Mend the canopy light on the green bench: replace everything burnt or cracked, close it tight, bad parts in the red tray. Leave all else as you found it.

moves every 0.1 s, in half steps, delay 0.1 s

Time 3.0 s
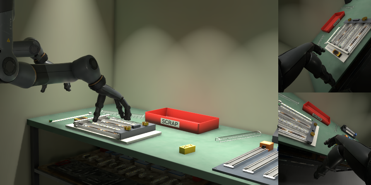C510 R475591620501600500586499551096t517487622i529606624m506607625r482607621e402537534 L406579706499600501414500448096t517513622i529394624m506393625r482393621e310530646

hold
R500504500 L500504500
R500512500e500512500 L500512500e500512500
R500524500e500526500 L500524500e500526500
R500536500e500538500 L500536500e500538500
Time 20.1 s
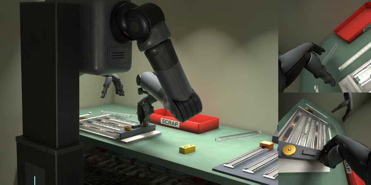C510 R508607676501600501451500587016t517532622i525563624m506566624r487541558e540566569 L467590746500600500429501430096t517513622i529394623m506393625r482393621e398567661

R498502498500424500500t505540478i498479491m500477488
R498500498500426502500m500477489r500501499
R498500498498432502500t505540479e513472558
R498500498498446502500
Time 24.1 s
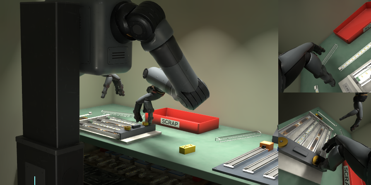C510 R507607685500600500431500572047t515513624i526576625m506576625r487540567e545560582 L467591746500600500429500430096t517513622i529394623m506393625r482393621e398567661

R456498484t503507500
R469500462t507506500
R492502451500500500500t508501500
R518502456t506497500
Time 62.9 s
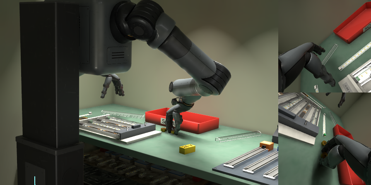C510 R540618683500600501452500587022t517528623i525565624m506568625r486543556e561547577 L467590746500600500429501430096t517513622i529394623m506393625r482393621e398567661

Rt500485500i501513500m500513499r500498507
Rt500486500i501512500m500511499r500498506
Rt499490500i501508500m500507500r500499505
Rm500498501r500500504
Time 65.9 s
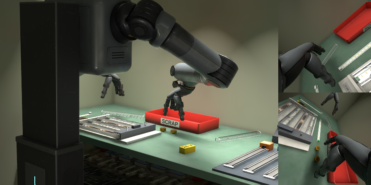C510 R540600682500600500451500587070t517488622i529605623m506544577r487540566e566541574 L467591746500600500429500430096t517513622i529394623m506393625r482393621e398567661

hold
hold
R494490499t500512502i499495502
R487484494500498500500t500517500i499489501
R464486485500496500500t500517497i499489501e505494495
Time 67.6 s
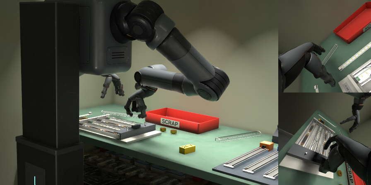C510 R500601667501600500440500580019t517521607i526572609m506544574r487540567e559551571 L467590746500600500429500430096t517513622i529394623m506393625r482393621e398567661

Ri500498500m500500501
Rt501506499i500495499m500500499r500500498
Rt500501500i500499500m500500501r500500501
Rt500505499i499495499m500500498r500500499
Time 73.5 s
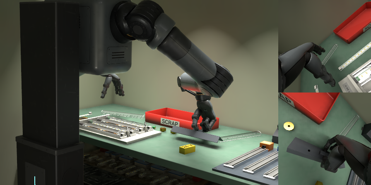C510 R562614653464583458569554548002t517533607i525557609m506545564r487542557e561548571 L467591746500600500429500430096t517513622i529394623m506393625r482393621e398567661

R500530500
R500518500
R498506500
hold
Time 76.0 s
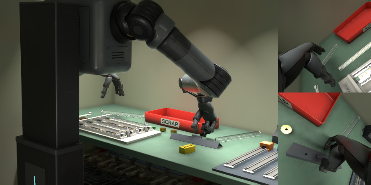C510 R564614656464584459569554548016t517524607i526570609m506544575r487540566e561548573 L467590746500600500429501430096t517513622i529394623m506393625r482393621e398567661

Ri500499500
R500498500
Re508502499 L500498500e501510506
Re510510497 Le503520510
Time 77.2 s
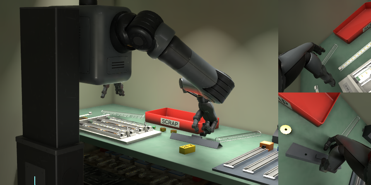C510 R564614656464584459569554548015t517524607i526568609m506544575r487540566e563553572 L467590746500600500428500430096t517513622i529394623m506393625r482393621e398574664

R500488500t500497500i500504500
R500472500
R496448501
R488432502502500498500
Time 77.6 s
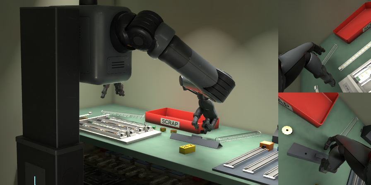C510 R564610656464583459569554548019t517522607i526571609m506544575r487540566e563552572 L467591746500600500428500430096t517513622i529394623m506393625r482393621e398574664

R463436509505500495500
R433452518507502491500
R404474526512502487500
R385488532514502486500
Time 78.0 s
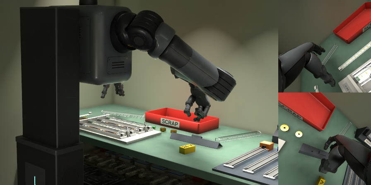C510 R554598659468587463572548550019t517522607i526572609m506544575r487540566e564551573 L467590746500600500428500430096t517513622i529394623m506393625r482393621e398574664

R377498533514502486500
R377498533514502486500e465524550
R377498533514502486500e460520557
R379498533516502486500e454520563
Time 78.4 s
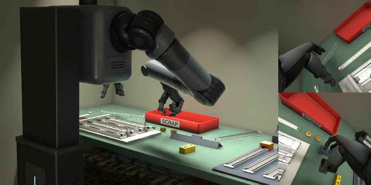C510 R528598666478594473578534553019t517522607i526572609m506544575r487540566e558557581 L467590746500600500428500430096t517513622i529394623m506393625r482393621e398574664

R379498533516502486500e447520566
R379500531514502484500e439516569
R379498531514502484500e432508572
R377498533516502486500e439484583
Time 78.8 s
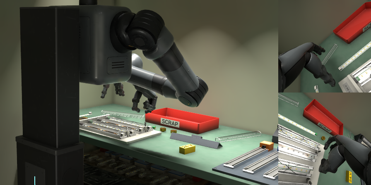C510 R503598673489598484582518555019t517522607i526572609m506544575r487540566e546561596 L467590746500600500428500430096t517513622i529394623m506393625r482393621e398574664

R377500531516502486500e447454598
R383502529514500486500e445436602
R402516524512500487500e441442583
R431528517509502493500e448458556
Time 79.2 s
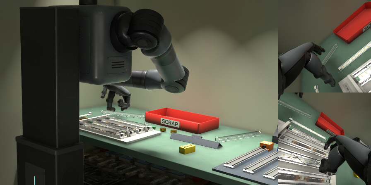C510 R477598681500600495583503555019t517522607i526572609m506544575r487540566e533553616 L467591746500600500428500430096t517513622i529394623m506393625r482393621e398574664

R464532510504502497500e472470533
R490528503e492476519
R502518498e503486508
R502506498
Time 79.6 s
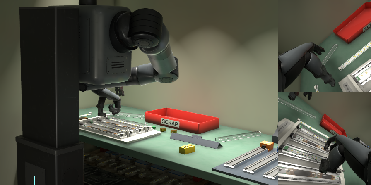C510 R471605683503600498584498554019t517522607i526572609m506544575r487540566e525545625 L467591746500600500428500430096t517513622i529394623m506393625r482393621e398574664

hold
hold
hold
hold
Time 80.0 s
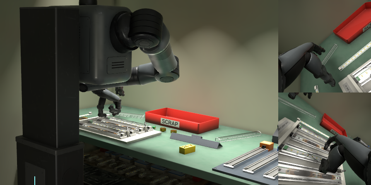C510 R471605682503600498584499554019t517522607i526572609m506544575r487540566e526545625 L467591746500600500428500430096t517513622i529394623m506393625r482393621e398574664

R500510502
R498520502e495494505
R496530501e494496503
R496534501e490504501
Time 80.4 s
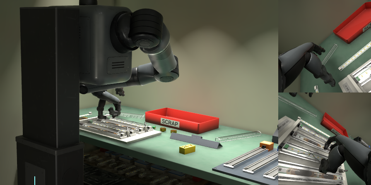C510 R470608683503600498584499554019t517522607i526572609m506544575r487540566e525544625 L467591746500600500428500430096t517513622i529394623m506393625r482393621e398574664

R498534500
R500530500
R500524500
R500520500
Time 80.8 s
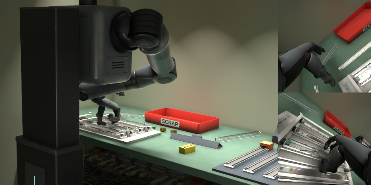C510 R470615683503600498584499554019t517521607i526572609m506544575r487540566e523546625 L467591746500600500428500430096t517513622i529394623m506393625r482393621e398574664

hold
hold
hold
Rt502499501
R500512498t501502501i500498501
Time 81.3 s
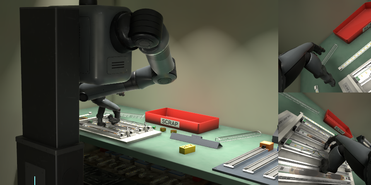C510 R470615683502600498584500554019t516522607i526572609m506544575r487540566e523546625 L467590746500600500428500430096t517513622i529394623m506393625r482393621e398574664

Rt501505500i500496500
Rt501505500i500495500
Ri499495500
R502512498502500496500i499495500
Ri500500501
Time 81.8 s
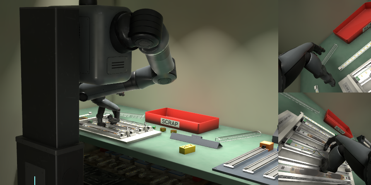C510 R469615683501600497584500554015t516523608i526567609m506544575r487540566e523546625 L467590746500600500428500430096t517513622i529394623m506393625r482393621e398574664

Rt502501499i500498499
Rt502508497i499493496m500500498r500500499
Rt503514495i499486493m500500497r500500497
Rt503519493i498482490m500500497
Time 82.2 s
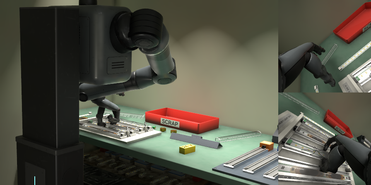C510 R470615683501600498584500554014t516525607i526566609m506544574r487540566e523546625 L467590746500600500428500430096t517513622i529394623m506393625r482393621e398574664

Rm500500497r500500497
Rt503518494i499482490m500500497r500500497
Rm500500497
Rm500500497r500500497
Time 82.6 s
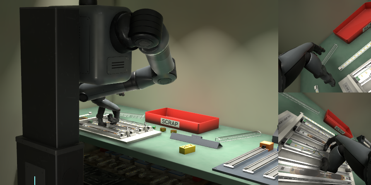C510 R470615683502600498584500554012t516526607i526566609m506544570r487540562e523546625 L467590746500600500428500430096t517513622i529394623m506393625r482393621e398574664

R502510498m500500497r500500497
R502506498
R502500498i498481489m500500497r500501498
R502494498
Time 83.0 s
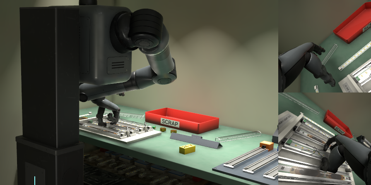C510 R470615683502600498584499554012t516527607i526566610m506544567r487540559e523546625 L467591746500600500428500430096t517513622i529394623m506393625r482393621e398574664

R502486498
R502478496m500501498r500501499
R501474496
R500466500e507484507
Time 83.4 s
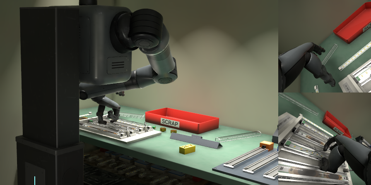C510 R470612683503600498584499554012t517526608i526565609m506544564r487542557e524546625 L467590746500600500428500430096t517513622i529394623m506393625r482393621e398574664

R500462502e508472513
R500464500e508468515
R500472500t503518491i499482490r500501499e507474511
Re503486506
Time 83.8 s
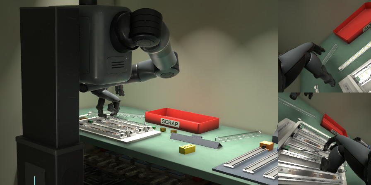C510 R470605683503600499584498554012t517526608i526565609m506545563r487542557e525541627 L467591746500600500428500430096t517513622i529394623m506393625r482393621e398574664

R500496498
hold
R500500500
hold
hold
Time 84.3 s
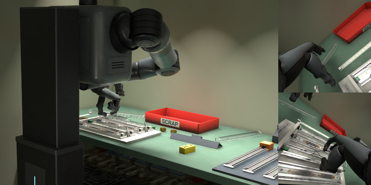C510 R470604683503600498584498554012t517526608i526565609m506545563r486543556e526539628 L467591746500600500428500430096t517513622i529394623m506393625r482393621e398574664

R506490503t502517491i499484491e506488503
R515484506t502515493i499486493e513474508
R540488517t501513494i499487494e530464506
R569496529498500500500t501512494i499488494e545470496
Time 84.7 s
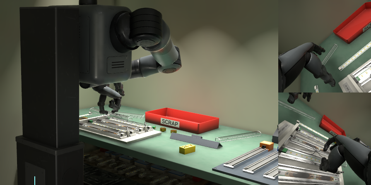C510 R472602684503600498584498555012t517526608i526565609m506545563r486543556e527537629 L467591746500600500428500430096t517513622i529394623m506393625r482393621e398574664

R594498540t501511495i499489495e556476485
R605500546498500502500t501510495i499490495e559478479
R611500548e555478479
R613500549498500502500t501509495e549484476
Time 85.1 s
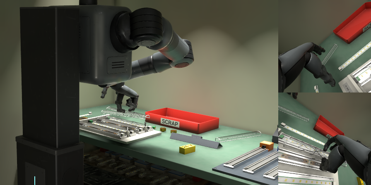C510 R492601693502600497584500554012t517526608i526565610m506545563r486543556e538531627 L467591746500600500428500430096t517513622i529394623m506393625r482393621e398574664

R613502549i499491496e544494473
R611502547e538494475
R613502547500500500500t501509496e529490481
R613500549e522486489
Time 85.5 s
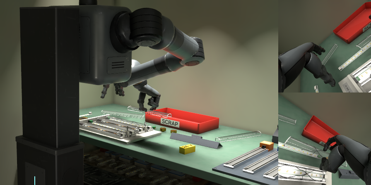C510 R516601703502600496584501555012t517526608i526566610m506545563r486543556e547529622 L467591746500600500428500430096t517513622i529394623m506393625r482393621e398574664

R611500548500500500500e513490494
R611500548498500500500e507492495
R609504546e498498502
R599516543500500502500e487506508
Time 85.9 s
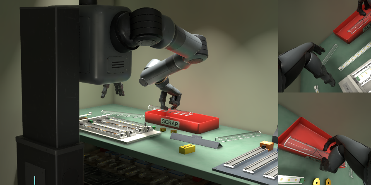C510 R541601713501600494584502555012t517526608i526566610m506545563r486543556e550526620 L467591746500600500428500430096t517513622i529394623m506393625r482393621e398574664

R569538531
R534560514
R509570505
R500562502
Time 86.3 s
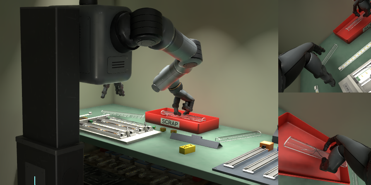C510 R554611719500600494584503554012t517526608i526566610m506545563r486543556e545530622 L467591746500600500428500430096t517513622i529394623m506393625r482393621e398574664

R496546499
R496528498
R498514498
hold
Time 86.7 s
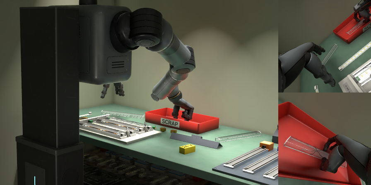C510 R553619719501600494584503555012t517526608i526565610m506545563r486543556e539536623 L467591746500600500428500430096t517513622i529394623m506393625r482393621e398574663

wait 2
Rt500504498i500495498
Rt500500501i500499500
Rt500499500i500501500
Rt500498500i500502500
Rt500497500i500503500
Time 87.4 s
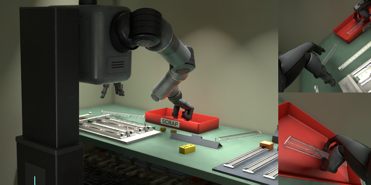C510 R553619719501600495584502555012t517526608i526566610m506545563r486543556e539537623 L467590746500600500428500430096t517513622i529394623m506393625r482393621e398574663

Rt500496500i500504500
R498500500i500504500m500500501r500500501
Rt500499500m500499505r500499505
Ri500501499m500500506r500499506
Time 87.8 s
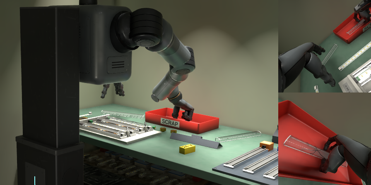C510 R553620719500600494584503554019t517522608i526570610m506545563r486543556e539537623 L467591746500600500428500430096t517513622i529394623m506393625r482393621e398574664

Rm500500506r500499505
R500494500m500500506r500499505
R500486500m500500505r500499504
R502472500m500500504r500499504
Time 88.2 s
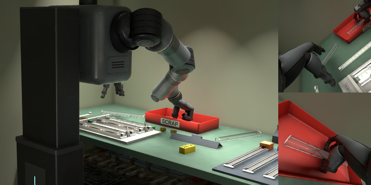C510 R553619719500600494584503555019t517522608i526571609m506544571r487541563e539537623 L467591746500600500428500430096t517513622i529394623m506393625r482393621e398574664

R502454500m500500502e527470497
R502442500e531464496
R502438498e531462496
R500446500
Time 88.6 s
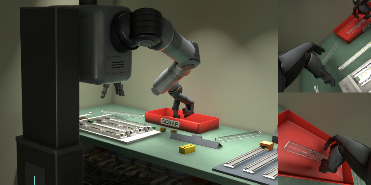C510 R553611719501600495584502554019t517522608i526571609m506544575r487540567e544531622 L467591746500600500428500430096t517513622i529394623m506393625r482393621e398574664

R500464500
R498480500
R500492500
R500498500
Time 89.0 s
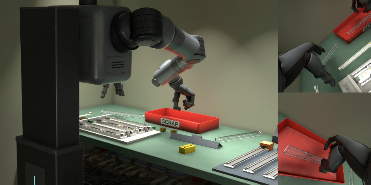C510 R553602719500600495584503554019t517522608i526571609m506544575r487540567e548527621 L467591746500600500428500430096t517513622i529394623m506393625r482393621e398574664

hold
hold
hold
R500498500e504504499 L500498500e501508504
Re508510499 Le503518510
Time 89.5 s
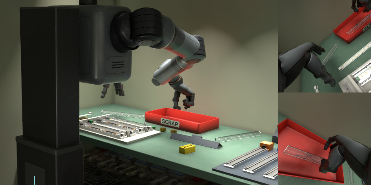C510 R553602719500600494584503555019t517522608i526571609m506544575r487540567e548526622 L467591746500600500428500430096t517513622i529394623m506393625r482393621e398574664

Re510512497 Le502524512
R500500500e508512497 L500500500e502524512
Re506512499 Le503520510
L500500500
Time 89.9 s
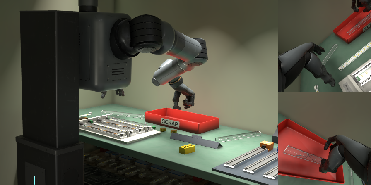C510 R553602719500600494584503554019t517522608i526571609m506544575r487540567e550529621 L467591746500600500428500430096t517513622i529394623m506393625r482393621e398578666

hold
hold
hold
hold
R504490499500498500500t500498500i500502500
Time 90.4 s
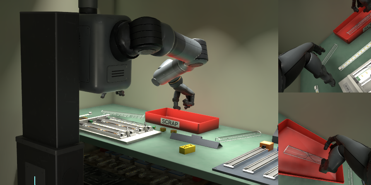C510 R553602719500600494584503555019t517522608i526571609m506544575r487540567e550530621 L467591746500600500428500430096t517513622i529394623m506393625r482393621e399580666

R511478493500492500500
R534478474500476500500
R561486451502458502500 L500498498
R585494432502442502500
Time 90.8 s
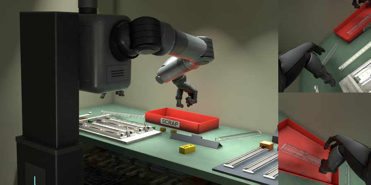C510 R558598716501600494576502565021t517520608i526573609m506544575r487540567e555527617 L467591747501600500428500430096t517513622i529394623m506393625r482393621e399580666

R598500424501434504500e579472389
R601502420501430504500e562464391
R598500424501430504500e544462409
R585500434501438504500e526458439
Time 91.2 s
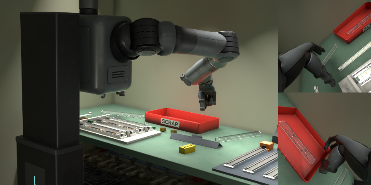C510 R579598700502600496537503593021t517520608i526573609m506544575r487540567e572522595 L467590746500600500428500430096t517513622i529394623m506393625r482393621e399580666

R572500445501450504500e513464461
R567498450502456502500
R565500452502456502500e508522473
R565502450502454502500e504550470
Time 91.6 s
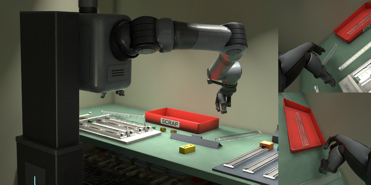C510 R594598688501600498501502600021t517520608i526573609m506544575r487540567e576515585 L467591746500600500428500430096t517513622i529394623m506393625r482393621e398579666

R565502450502452502500e498564482
R560516453502456502500e491556505
R545538461500464502500
R527540477500478500500
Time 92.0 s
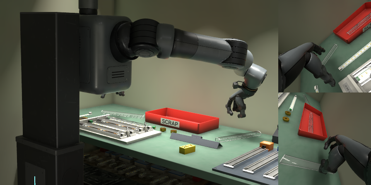C510 R608600678500600500469500595021t517520608i526573609m506544575r487540567e576527581 L467590746500600500428500430096t517513622i529394623m506393625r482393621e399580666

R509536493
R502522498
hold
hold
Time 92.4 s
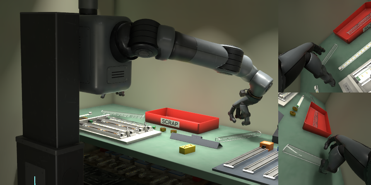C510 R610607676500600500463500593021t517520608i526573609m506544575r487540567e573532586 L467591746500600500428500430096t517513622i529394623m506393625r482393621e399580666

hold
hold
R498510500
R499524496
R499544492
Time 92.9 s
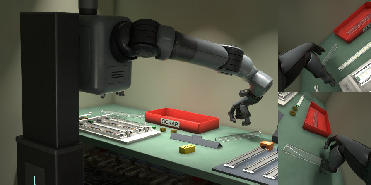C510 R610607676500600500463500593021t517520608i526573609m506544575r487540567e573533586 L467591746500600500428500430096t517513622i529394623m506393625r482393621e399580666

R501558490
R501558492
R501544496
R498530498
